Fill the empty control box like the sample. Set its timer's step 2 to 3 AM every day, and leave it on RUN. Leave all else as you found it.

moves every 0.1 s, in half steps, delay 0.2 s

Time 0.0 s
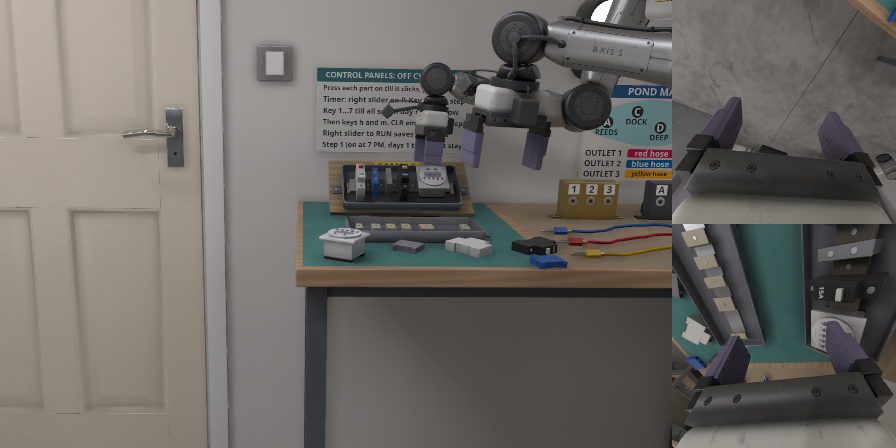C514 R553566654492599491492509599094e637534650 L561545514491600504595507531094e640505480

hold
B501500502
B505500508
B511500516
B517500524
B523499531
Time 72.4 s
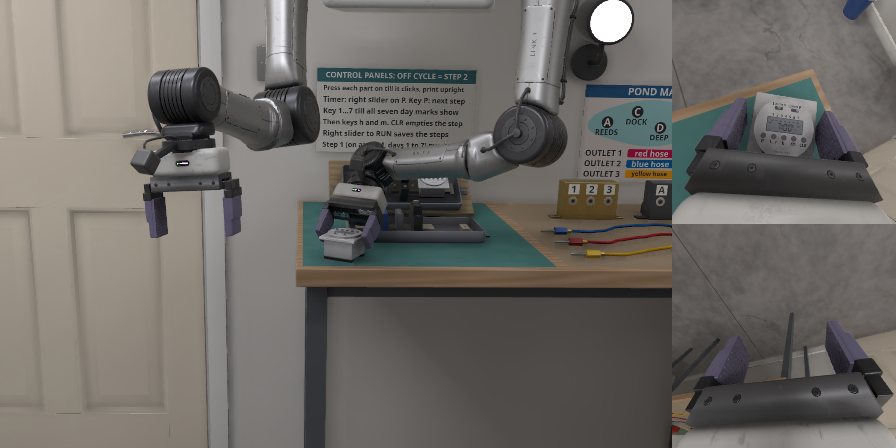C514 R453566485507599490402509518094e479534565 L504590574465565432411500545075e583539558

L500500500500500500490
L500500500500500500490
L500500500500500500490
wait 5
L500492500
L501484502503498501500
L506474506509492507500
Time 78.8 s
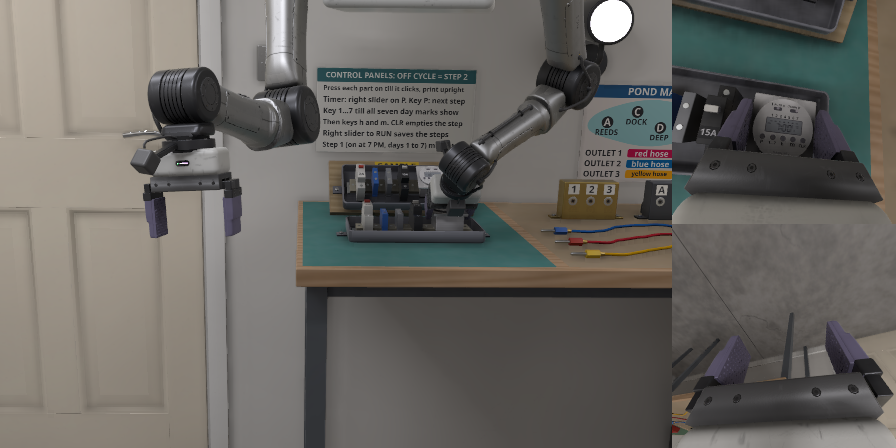C514 R453566485507599490402509518094e479533565 L560588623498565576600500503072e620519629

L502512495
L504514492
L505518490496500501500
hold
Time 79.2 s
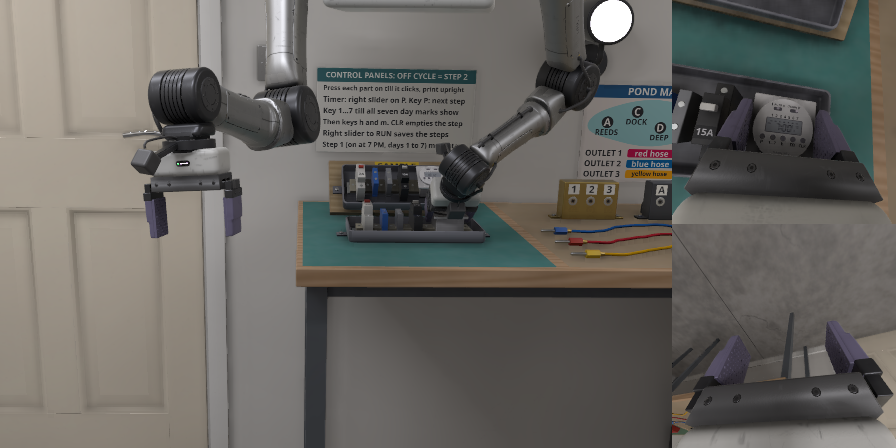C514 R453566486507599490402509518094e479533565 L560589623498565576600500503072e620519629

L505520490
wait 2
L503516490
L504512492
L502506495498500501500
L501500496
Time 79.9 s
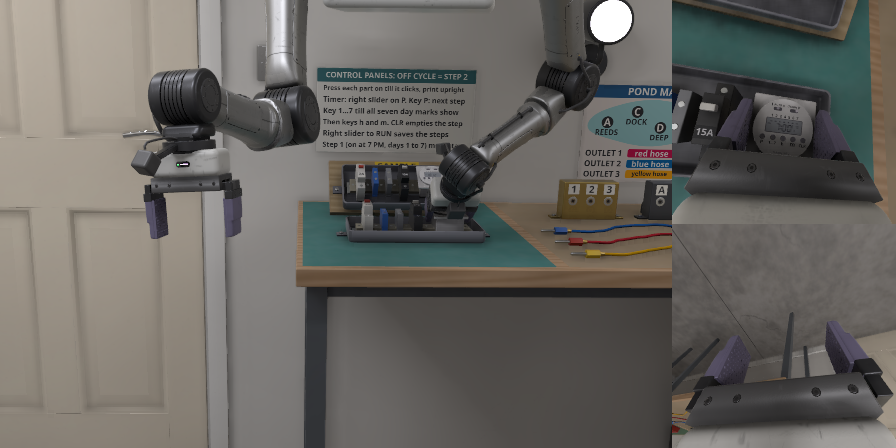C514 R453566486507599490402509518094e479534565 L560589623498565576600500503072e620519629

L499496498
L499494498
hold
hold
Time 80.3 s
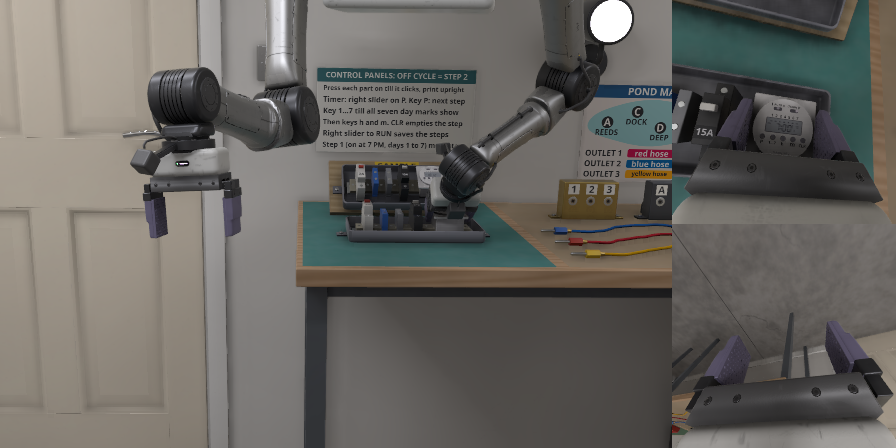C514 R453566485507599490402509518094e479534565 L560589623498565576600500503072e620519629

L500500500500500500500
hold
hold
hold
L500500500500500500510
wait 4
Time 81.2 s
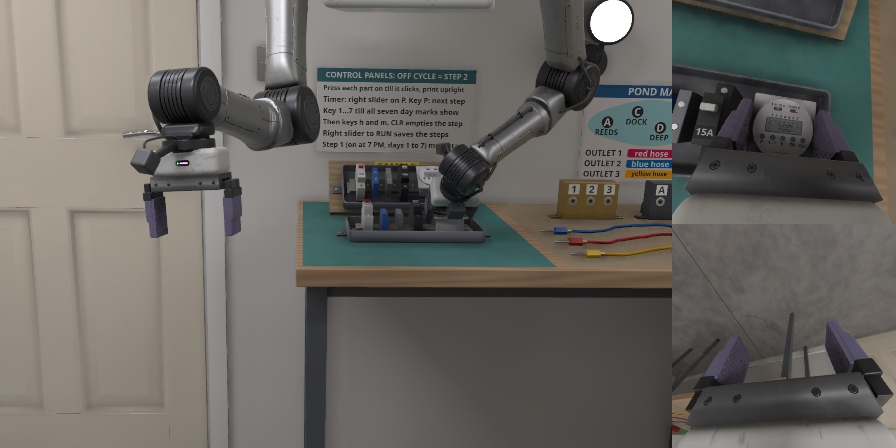C514 R453566485507599490402509518094e479533565 L560589623498565576600500503072e620519629

hold
hold
L500492500
L500484500
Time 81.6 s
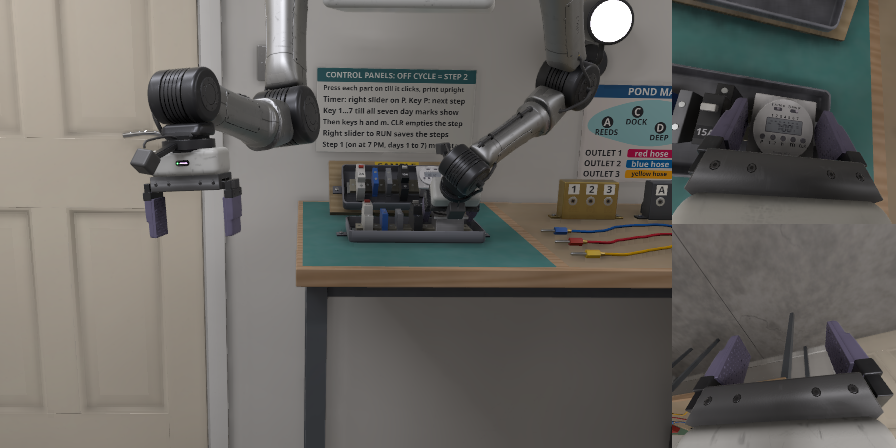C514 R453566485507599490402509518094e479533565 L560589623498565576600500503082e620519629

L500474500
L500464500
L497458499499500503500
L497454499500502506460
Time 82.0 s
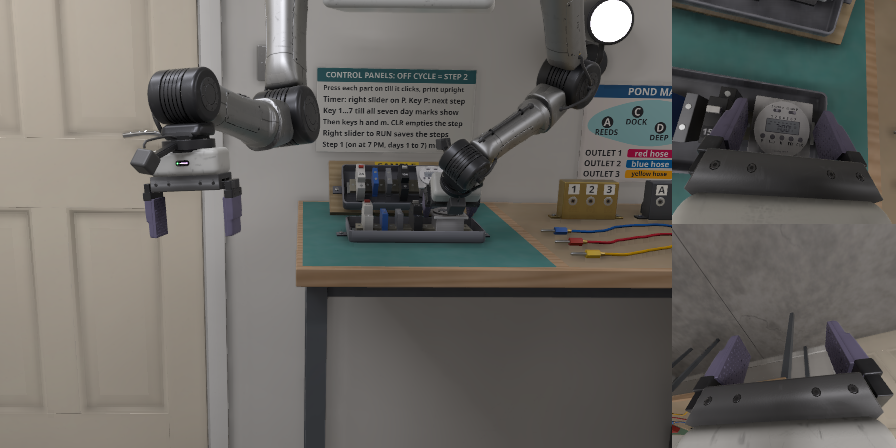C514 R453566485507599490402509518094e478533565 L560584623498565576600500503082e621517631

L495460498500506513460
L492468496498508520460
L490478495497512527460
L487484494497514533460
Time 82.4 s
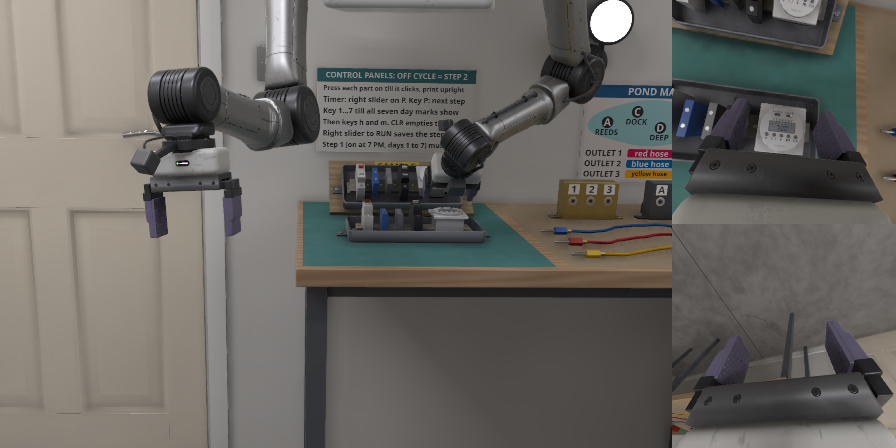C514 R453566485507599490402509518094e478533565 L559575623495565576600507500073e624515631

L484488491495516535460
L486490490494516536460
L487492492494514536460
L487494492495514534500
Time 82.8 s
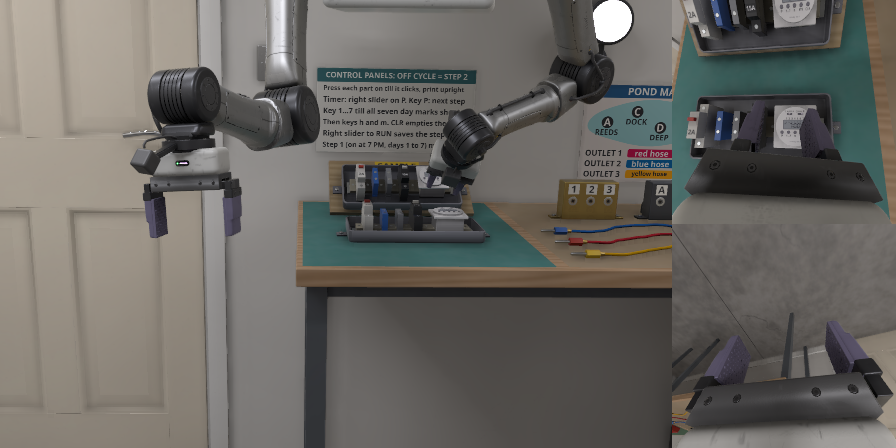C514 R453566485507599490402509518094e478533565 L557572622488565575596528491041e627515629

L487500494495512527500
L492510494495508521500
L495520498498504513500
L497528499500502506500
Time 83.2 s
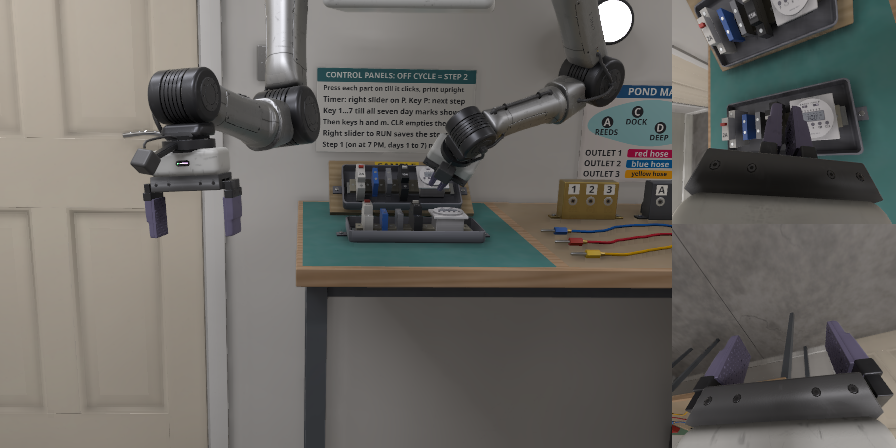C514 R453566485507599490402509518094e479533565 L554571620480565573583551479000e631516624

L497530499
L500526500
L500520500
L500514500
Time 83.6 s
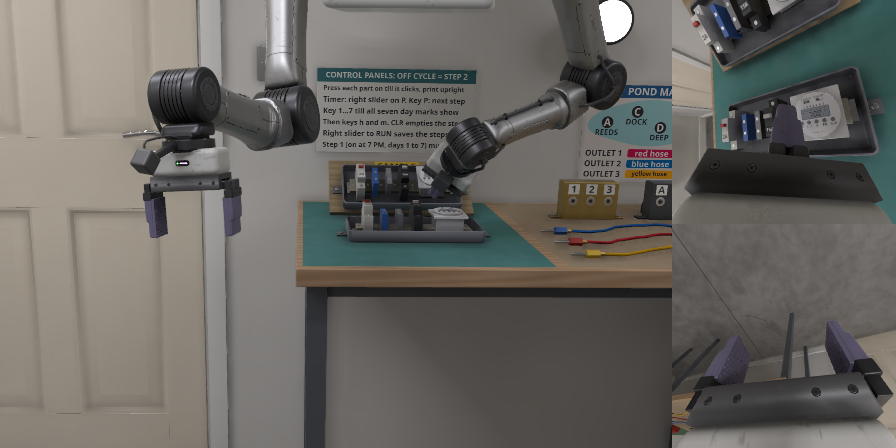C514 R453566485507599490402509518094e479533565 L553577620478564574581554477000e630518622

L500508500
L500504500
hold
hold
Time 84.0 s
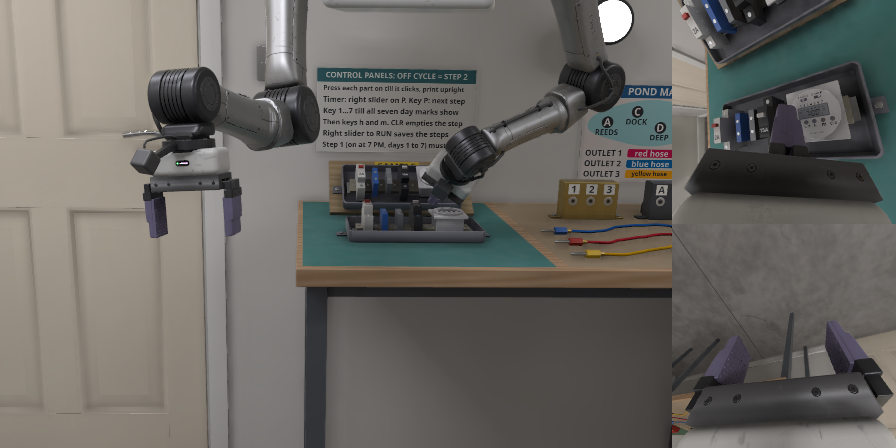C514 R453566485507599490402509518094e479533565 L553580620478564574581554477000e630519622

L510502505498500501500
L520504508
L517516507
L505526502
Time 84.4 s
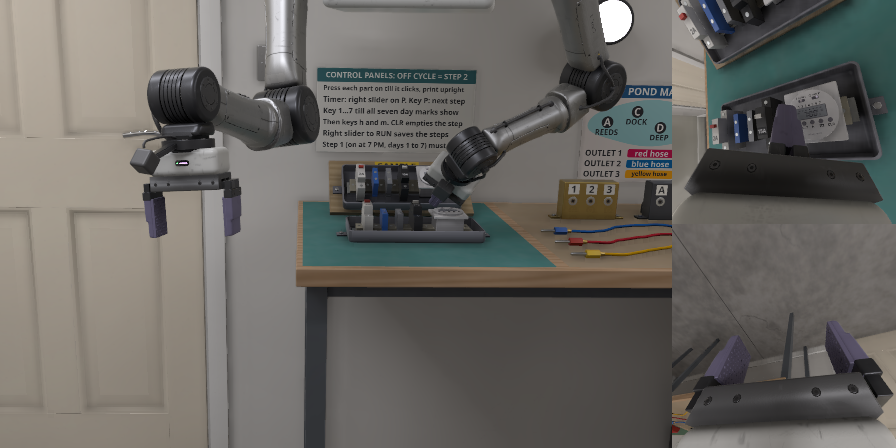C514 R453566485507599490402509518094e478533565 L555580620477565573581554477000e632517622

L497506499
L497486499
L494476489
L492478484
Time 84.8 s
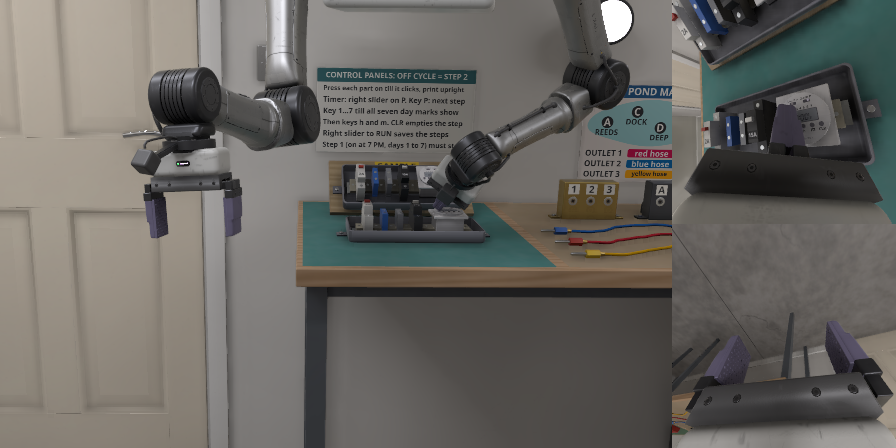C514 R453566485507599490402509518094e479533565 L556581621477565573581554477000e632517622

L495488487
hold
hold
hold
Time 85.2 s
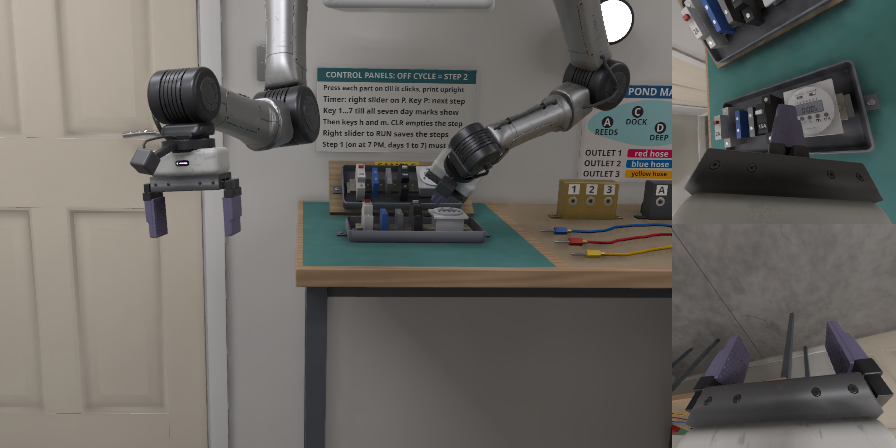C514 R453566485507599490402509518094e478533565 L555578618477565573581554477000e632518621

L506504506
L512508511
L515510514
L515510512499500498500
L509520507e498500505
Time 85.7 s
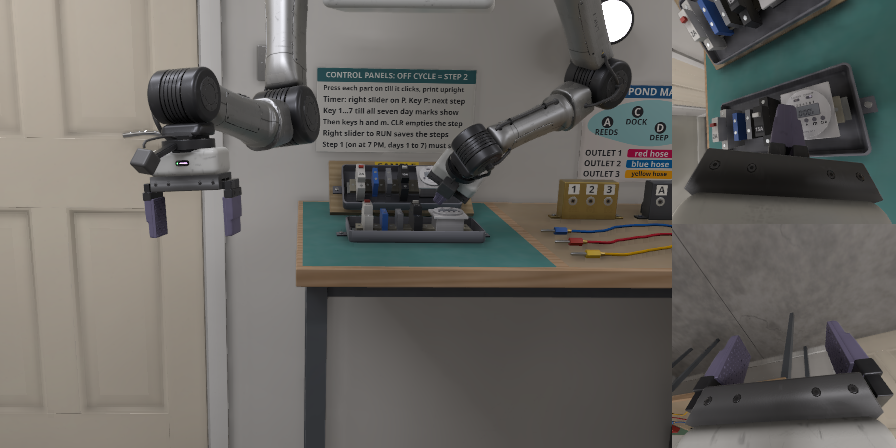C514 R453566485507599490402509518094e479533565 L557579620478565573581554477000e634517622

L503526501500500500500e492506501
L499506498e496502501
L499488498
L499500498
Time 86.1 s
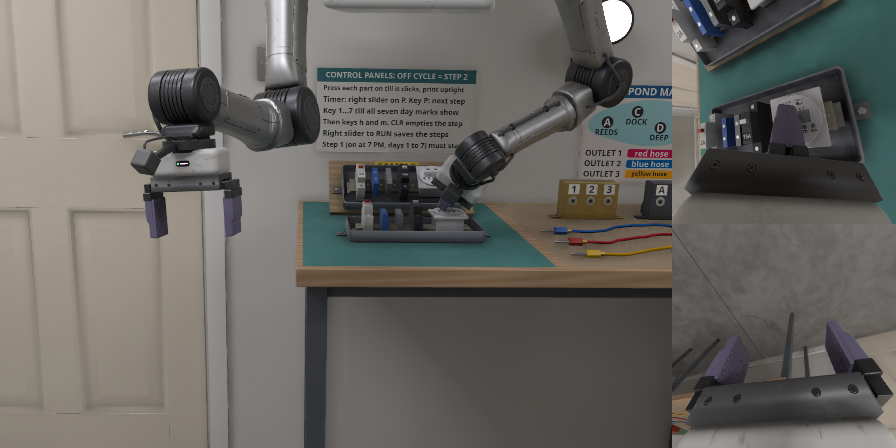C514 R453566485507599490402509518094e479534565 L559582621478564573581554477000e634516622

L500516500
L498504501
L498488501
L498500501
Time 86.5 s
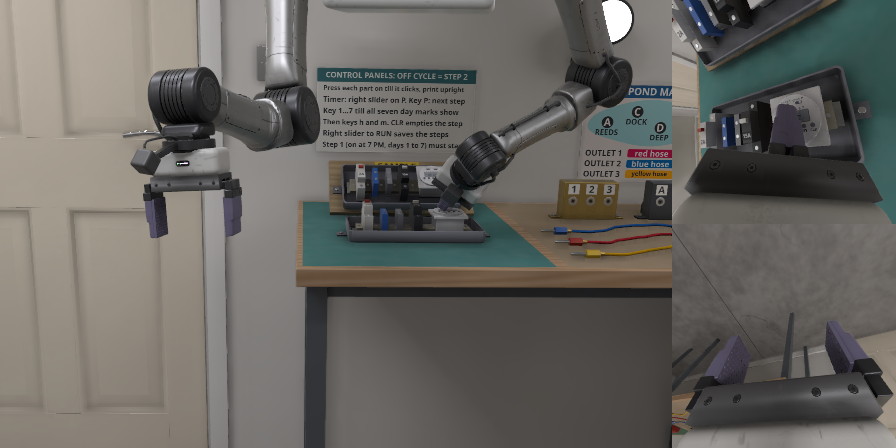C514 R453566485507599490402509518094e479534565 L559582621478564573581554477000e634517622

L500518500
L500504500
L500488500
L500500500
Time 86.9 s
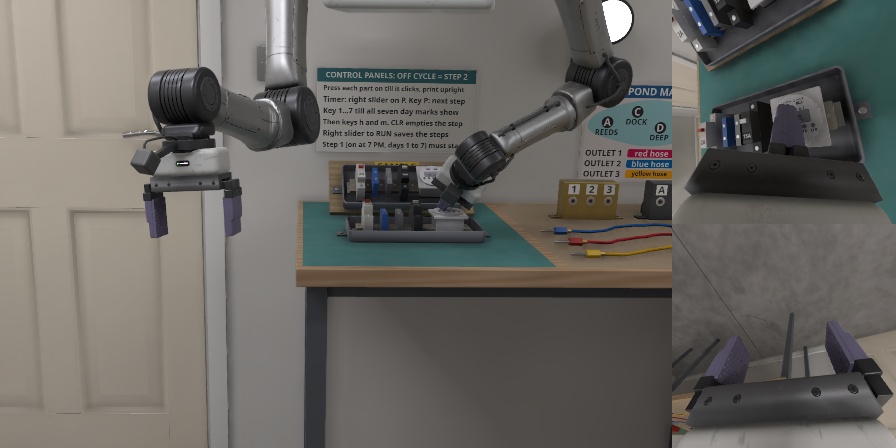C514 R453566485507599490402509518094e479534565 L559582621478564573581554477000e634517622

L500516500
L498504501
L498488501
L498500501
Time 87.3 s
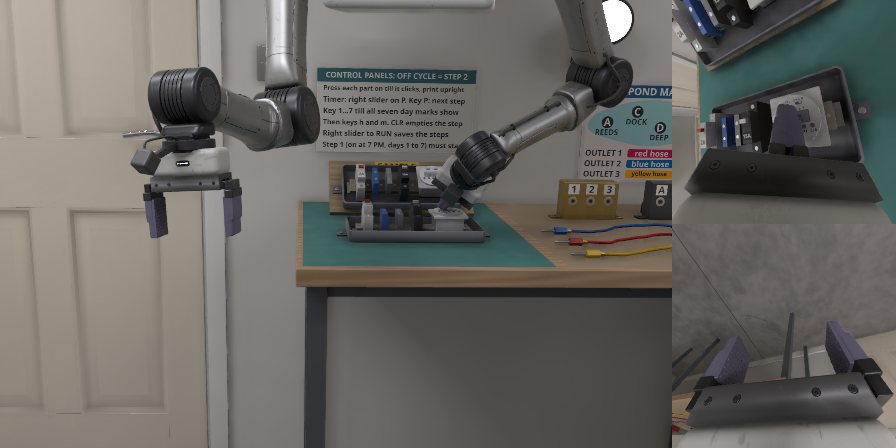C514 R453566485507599490402509518094e479534565 L559582621478564573581554477000e634517622

L500516500
L499504498
L499488498
L499500498
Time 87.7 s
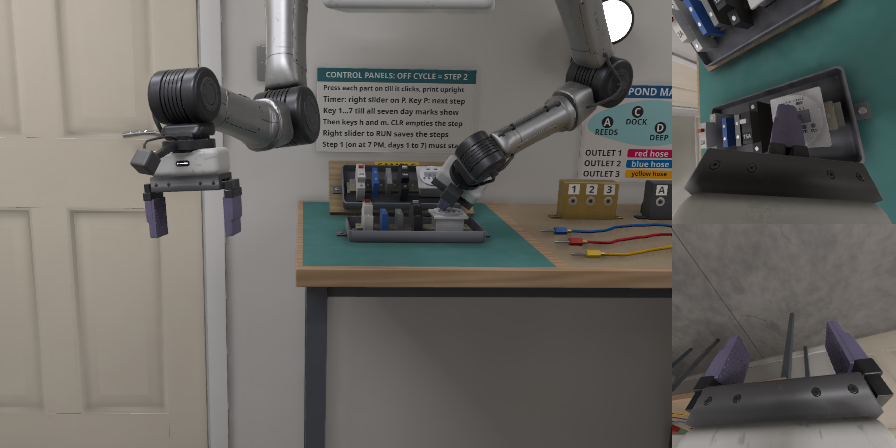C514 R453566485507599490402509518094e479534565 L559582621478564573581554477000e634517622

L500516500
L498504501
L498488501
L498500501
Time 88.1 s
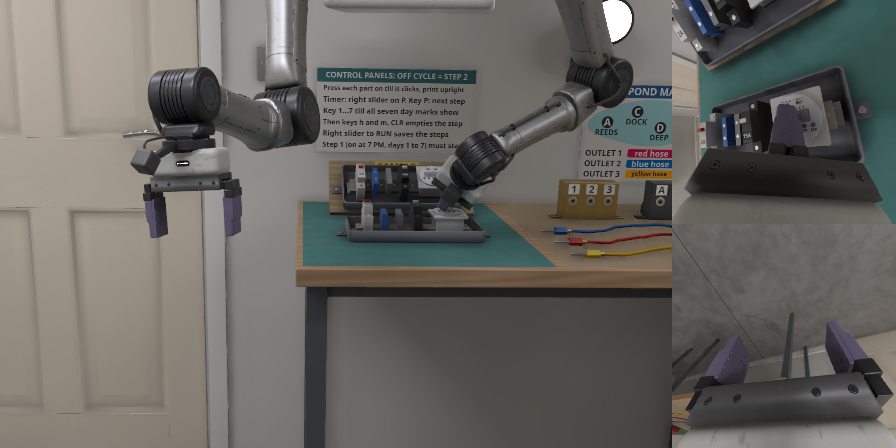C514 R453566485507599490402509518094e479534565 L559582621478564573581554477000e634517622

L501518502
L500504500
L500488500
L500500500
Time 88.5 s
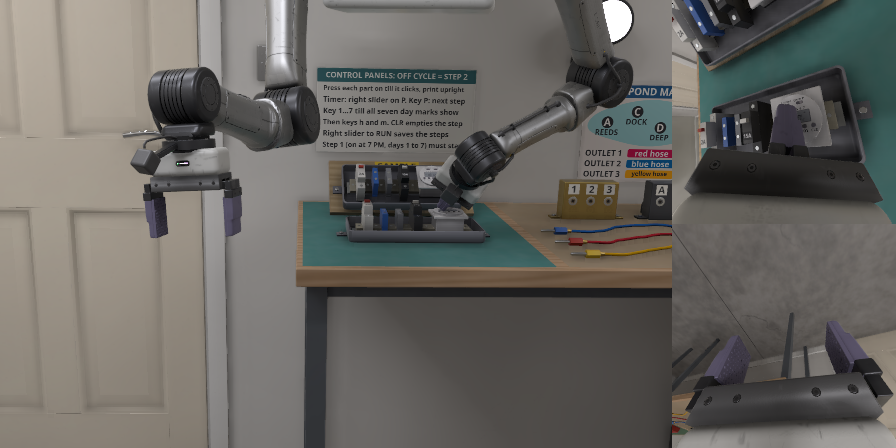C514 R453566485507599490402509518094e479534565 L558582621478564573581554477000e634517622

L500516500
L500504500
L500488500
L500500500
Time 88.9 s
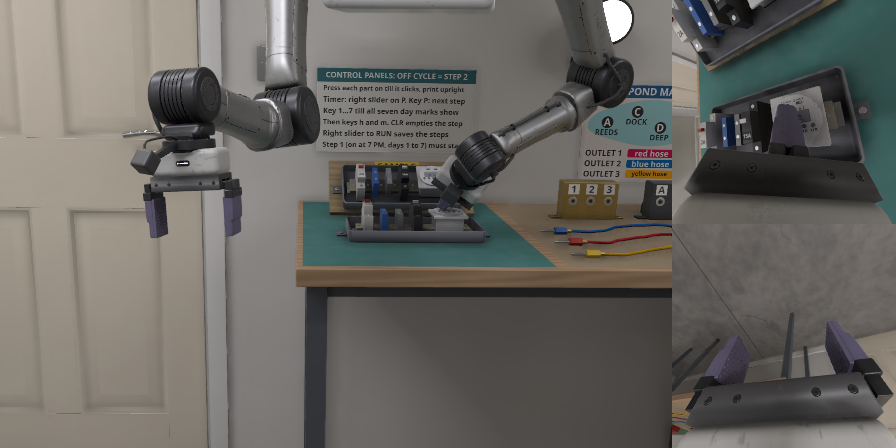C514 R453566485507599490402509518094e479534565 L559582621478564573581554477000e634517621

L500516500
L498504501
L498488501e499494509
L498500501
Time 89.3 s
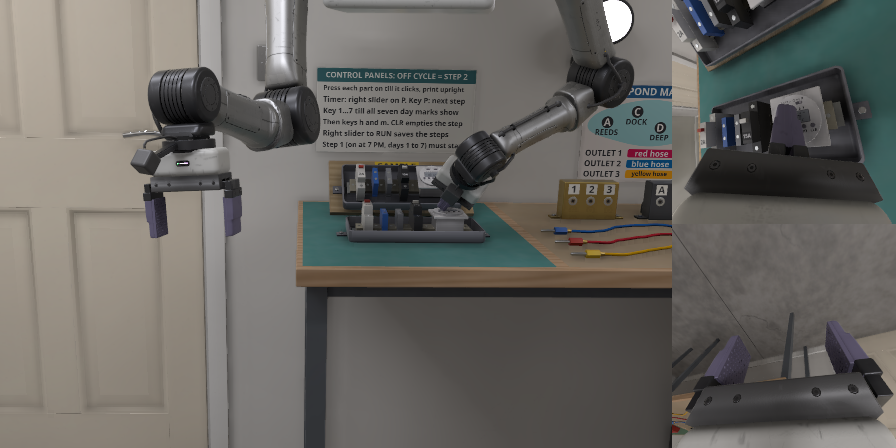C514 R453566485507599490402509518094e479534565 L559582621478564573581554477000e634517621

L500518500
L499504498
L499488498
L499500498
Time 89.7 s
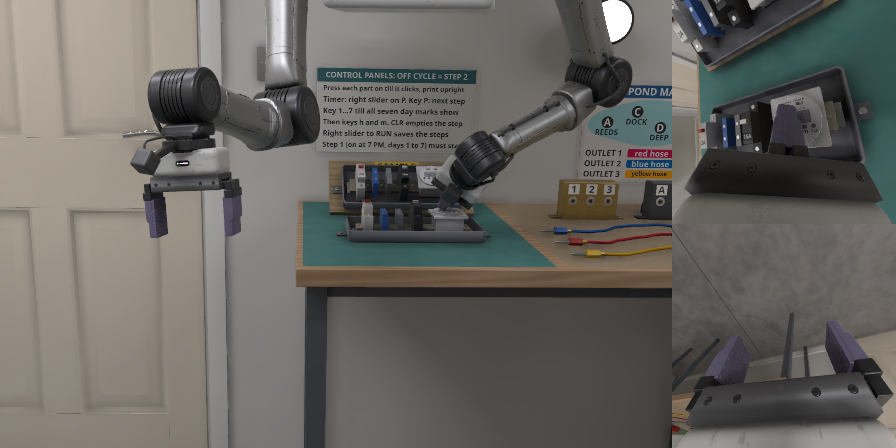C514 R453566485507599490402509518094e479533565 L558582621478564573581554477000e633516622

L500518500
L500504500
L500486500
L500484500
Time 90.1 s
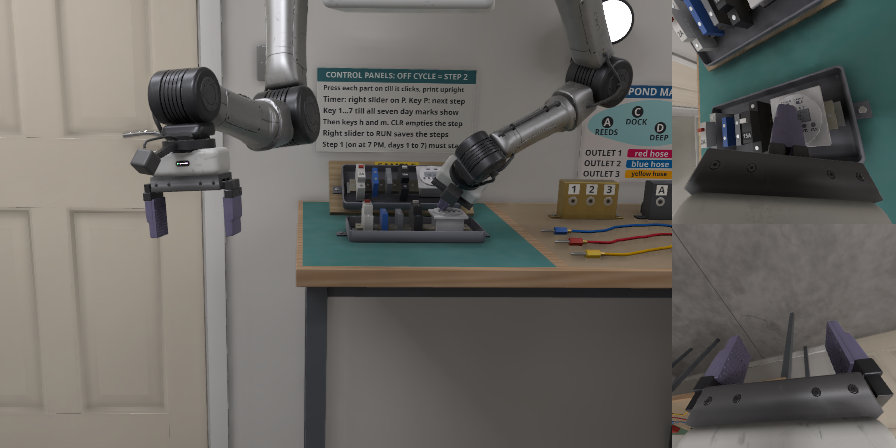C514 R453566485507599490402509518094e479533565 L559582621478564573581554477000e634517622

hold
hold
hold
L499500490
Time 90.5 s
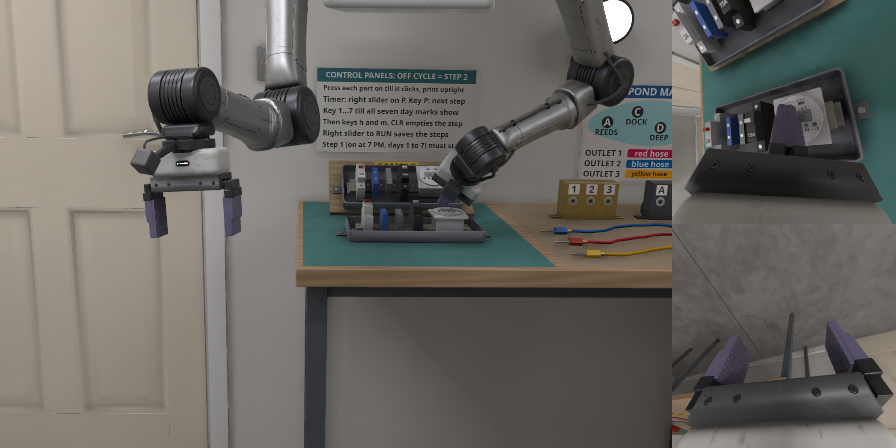C514 R453566485507599490402509518094e479534565 L558580621478565573581554477000e634516622

L496500476
L496500470
L496500472
L497500484
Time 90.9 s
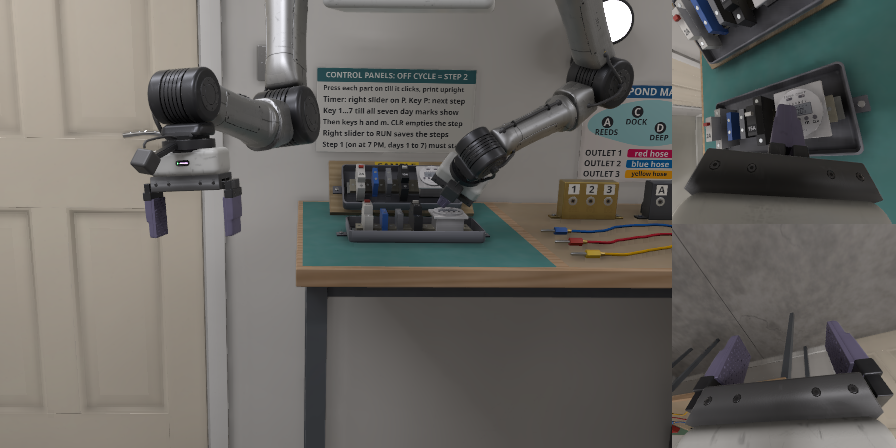C514 R453566485507599490402509518094e479534565 L558580617478565573581554477000e634518620

L498500494
hold
hold
L506500513
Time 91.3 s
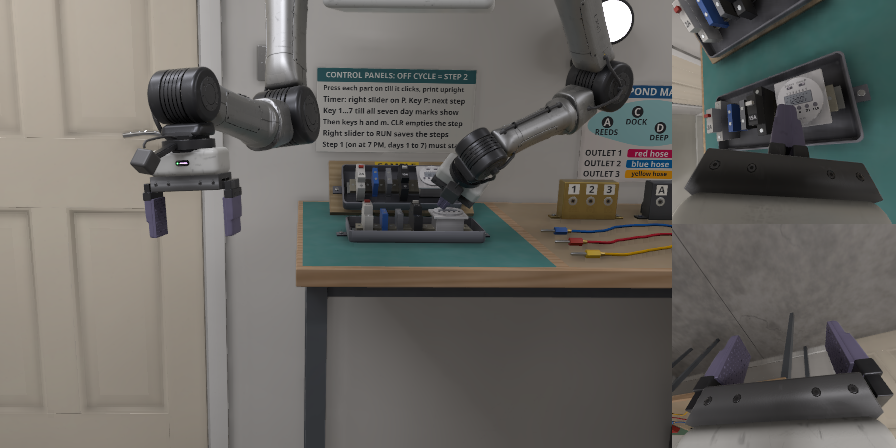C514 R453566485507599490402509518094e479534565 L558580615478565573581554477000e633519619

L515500524
L519500531
L516502526
L510516516
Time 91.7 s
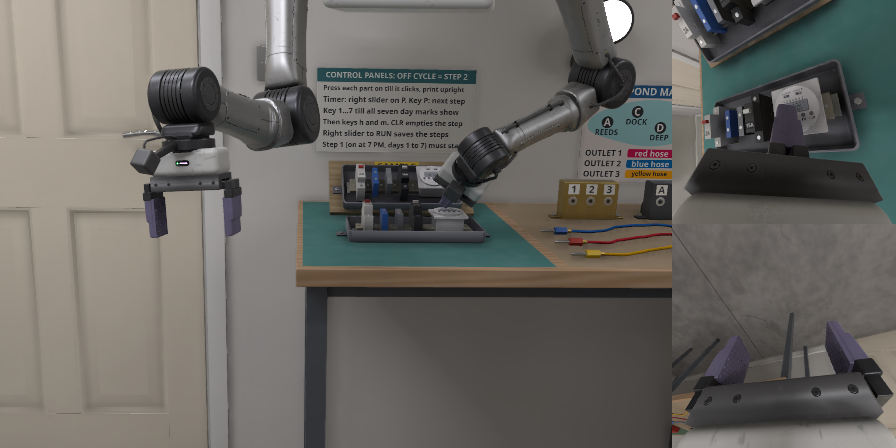C514 R453566485507599490402509518094e479534565 L560580619478565573581554477000e635516621

L502524506
L500504500
L498488501
L500500500
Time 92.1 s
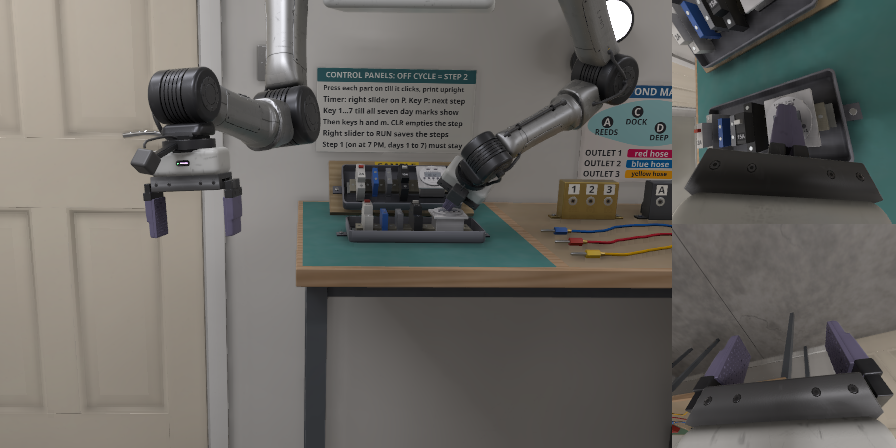C514 R453566485507599490402509518094e478533565 L561582621478564573581554477000e636515621

L500518500
L499504498
L497488499e499496509
L499500498
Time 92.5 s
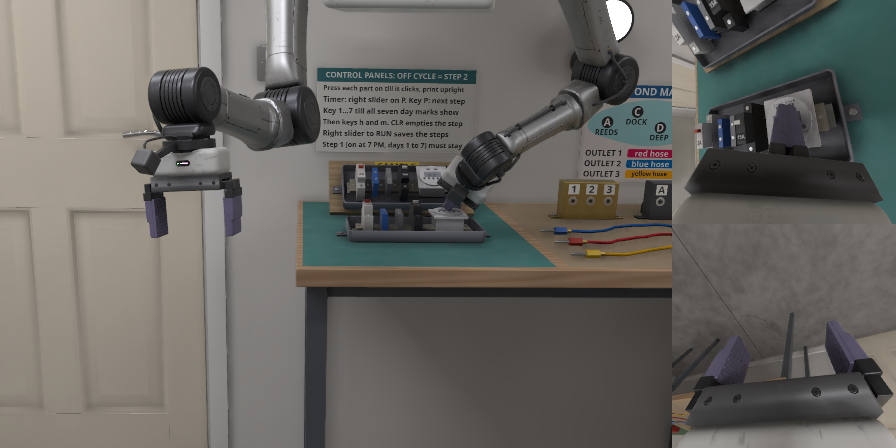C514 R453566485507599490402509518094e479533565 L561582621478564573581554477000e636515621

L501516502
L500504500
L499486498500500500500
L494484487
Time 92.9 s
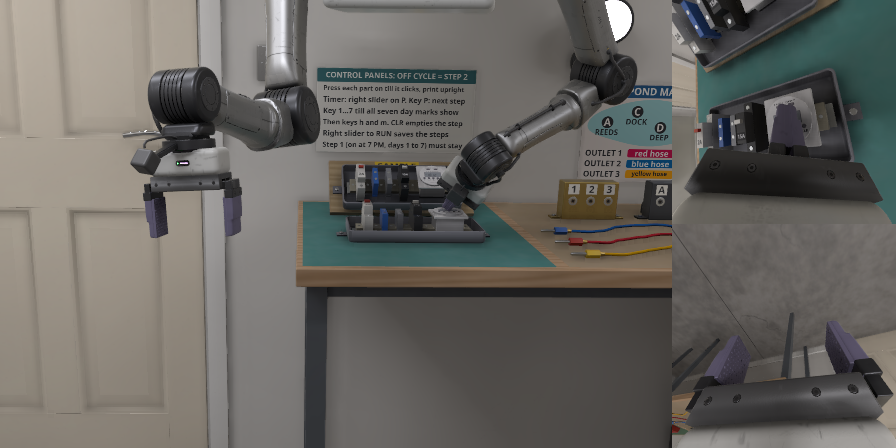C514 R453566485507599490402509518094e479534565 L561582621478565573581554477000e636515622

L488492477
L481498471
L484500472
L490500484
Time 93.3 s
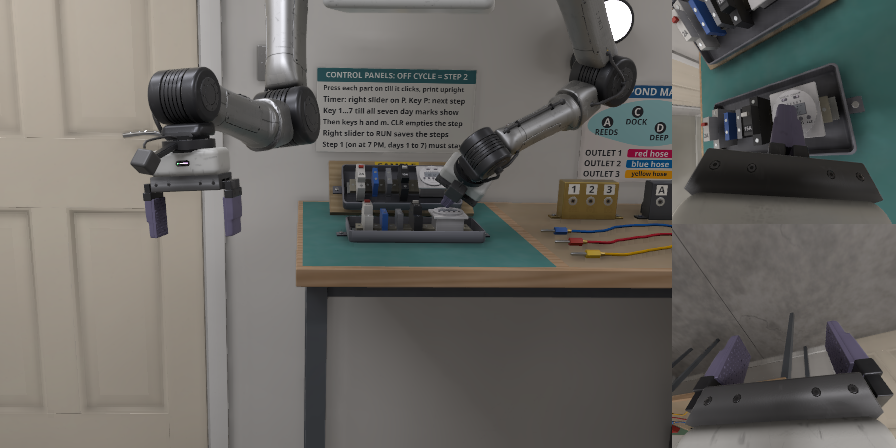C514 R453566485507599490402509518094e479534565 L559580617478564573581554477000e634517620

hold
L500500500
hold
hold
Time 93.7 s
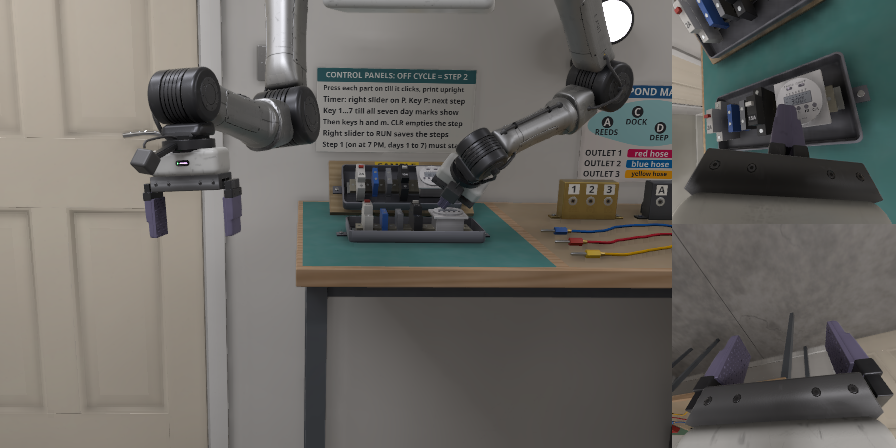C514 R453566485507599490402509518094e479534565 L558580615478564573581554477000e633519619

hold
L501494502496502501500
L501488504490504501525
L501486508480508503500
L502486512472514504500
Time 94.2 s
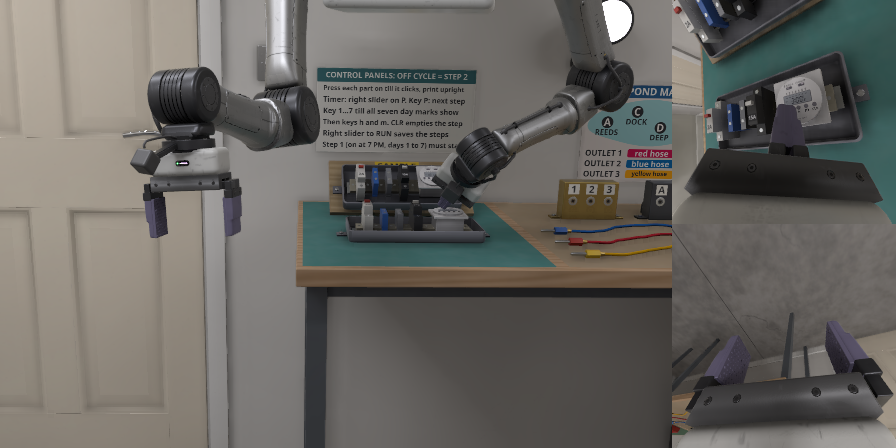C514 R453566485507599490402509518094e479534565 L558579615478566572580554475000e634518620

L503488516465518504500
L503492516461520503500
L503496516460520501500
L503498514460522501500
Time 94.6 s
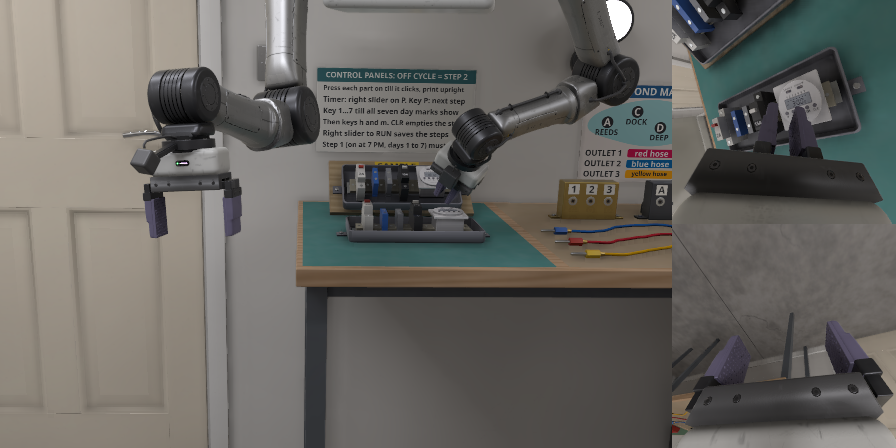C514 R453566485507599490402509518094e478534565 L558576617483580557575548455025e638514622

L503500514461524499500
L503502514461524497500
L503506514461524497500
L503506516463526496500
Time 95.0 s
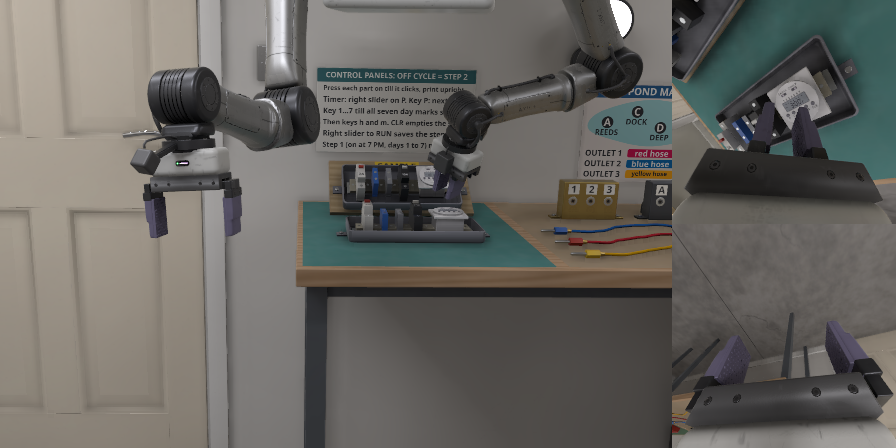C514 R453566485507599490402509518094e478534565 L559576621491594534565531431025e639510626

L505508513463526492500
L505512513464524489500
L503516514467524490500
L502520512469522490500
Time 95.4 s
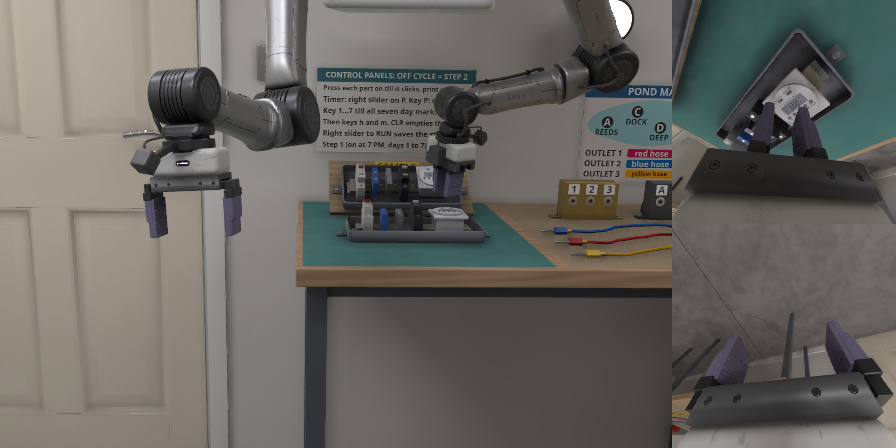C514 R453566485507599490402509518094e479534565 L560578624499600507551506414025e637508630

L503526508477516493500
L502528506486510496500
L503524501
L500518500499500498500
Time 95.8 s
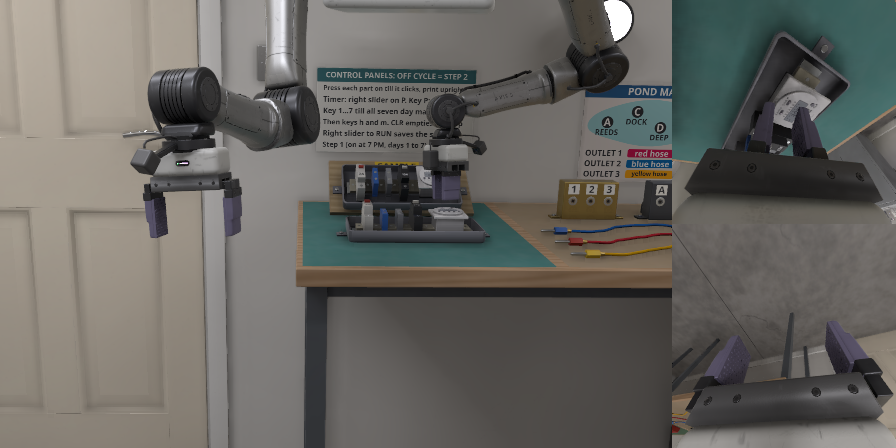C514 R453566485507599490402509518094e478534565 L560583626505599487538486408025e635509631

L499510498
L500506500500500500488
hold
hold
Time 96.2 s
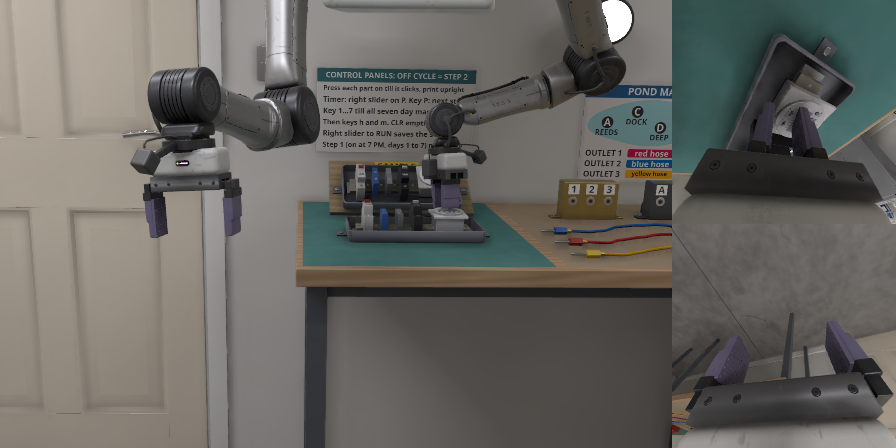C514 R453566485507599490402509518094e479534565 L560586626506599485537484408025e634510631

hold
hold
hold
hold
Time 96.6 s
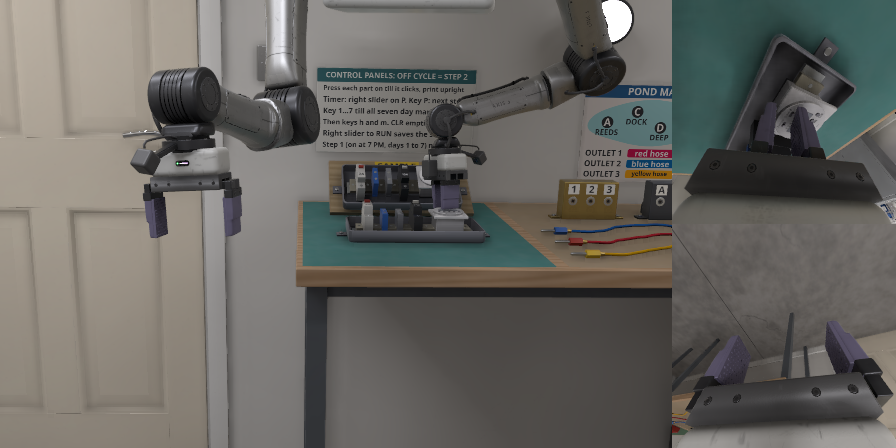C514 R453566485507599490402509518094e479534565 L560586626506599485536484408018e634510631

hold
L500500500500504500495
L498500501500512500500
L498500501501514502500
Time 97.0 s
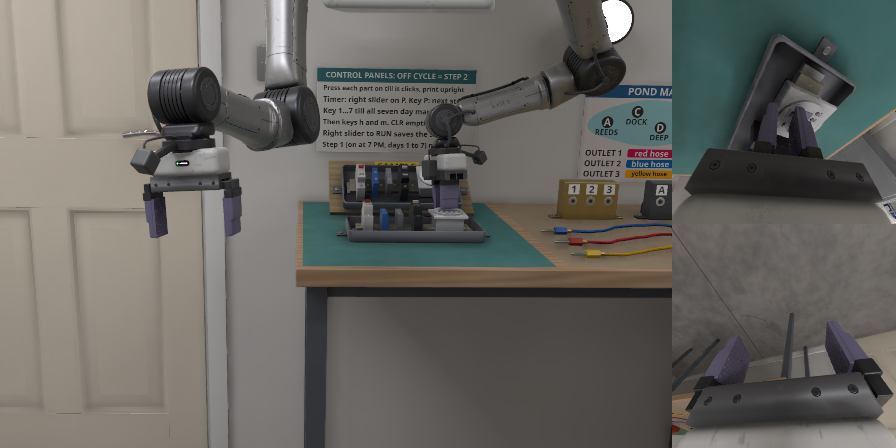C514 R453566485507599490402509518094e479534565 L560586626506599485535484408018e634510631

L498500501501512502500
hold
L500500500500500500506
hold
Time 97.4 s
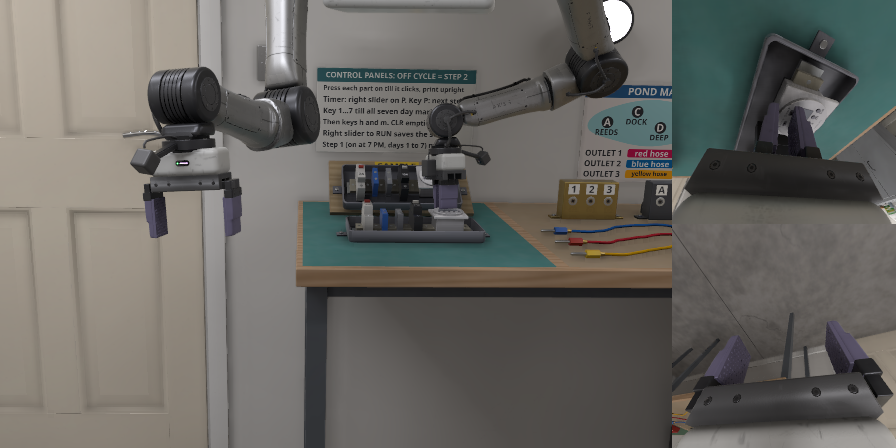C514 R453566485507599490402509518094e479534565 L560586626504599484524484404016e634511629

hold
hold
hold
hold
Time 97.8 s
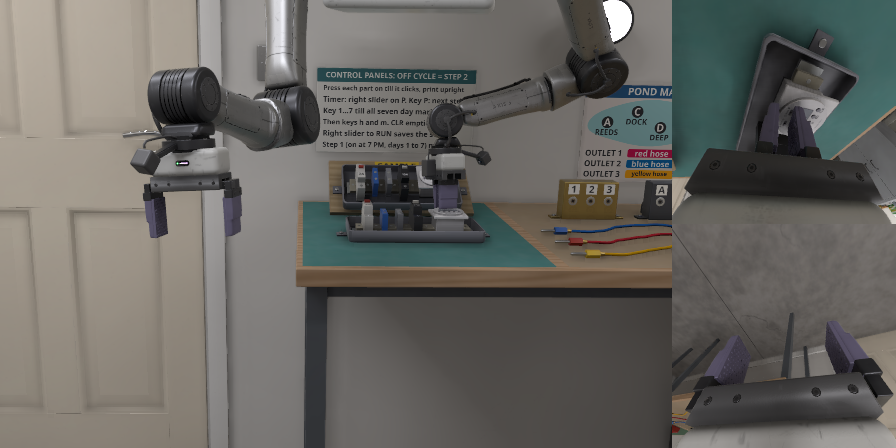C514 R453566485507599490402509518094e479534565 L560586626504599484524484404021e634511629

hold
hold
L500492500
L499482496
L500466487
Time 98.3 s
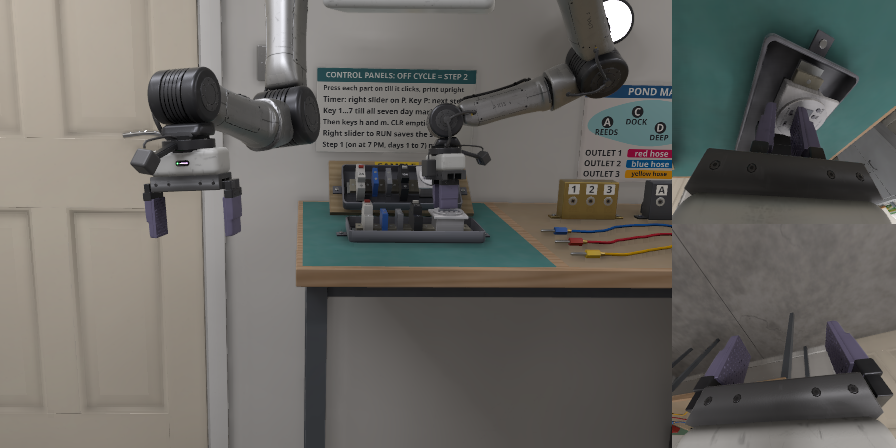C514 R453566485507599490402509518094e479534565 L560586626504599484525484405022e634510629

L502450476500500500540
L503438465500500500540
L501436461500500500540
L501450468500500500540
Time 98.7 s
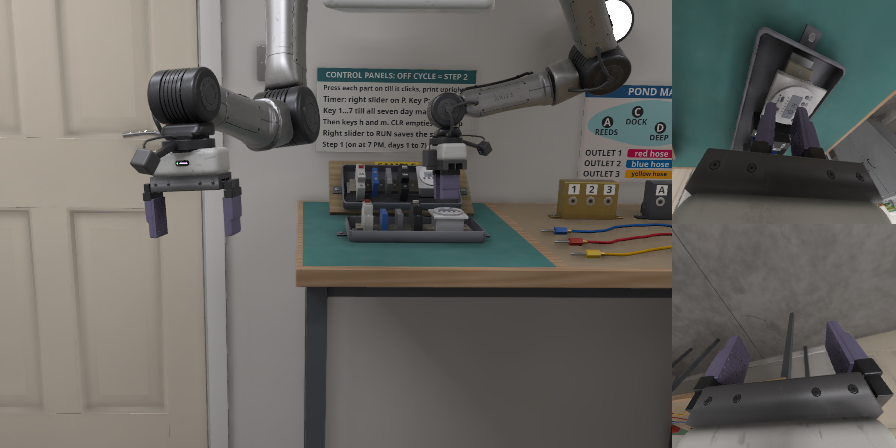C514 R453566485507599490402509518094e479534565 L560577622504599485525484404022e637508630

L502468480500500500540
L500484489500500500534
hold
hold
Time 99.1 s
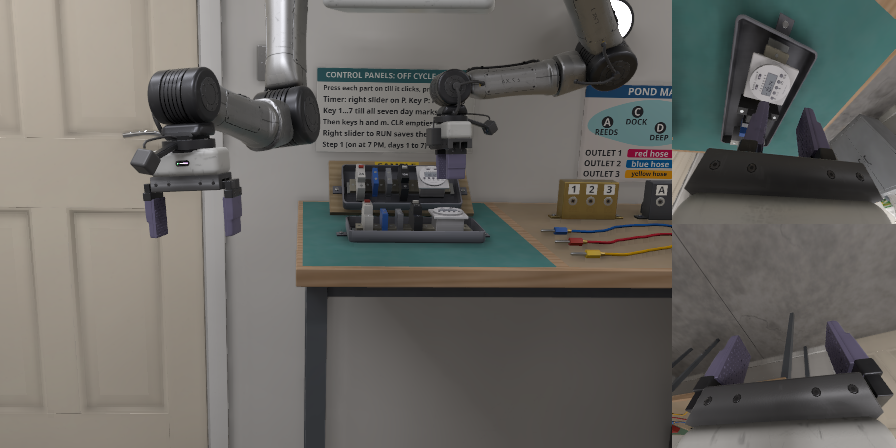C514 R453566485507599490402509518094e479534565 L561567617504599485525484404046e639507630

hold
hold
hold
hold
